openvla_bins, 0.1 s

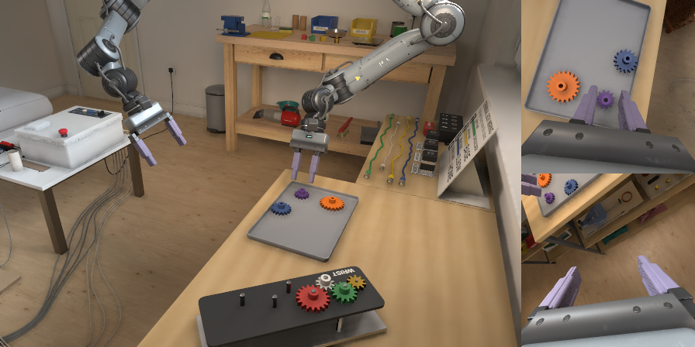R -251 -60 1048, 50 82 26, -62 55 -55, 94. L 114 9 1059, -19 98 0, -93 -18 31, 36. Base. Camera 573, 2 -88 -47

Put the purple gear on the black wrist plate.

128 128 128 128 128 128 255 128 130 129 128 128 128 99 128 128 128
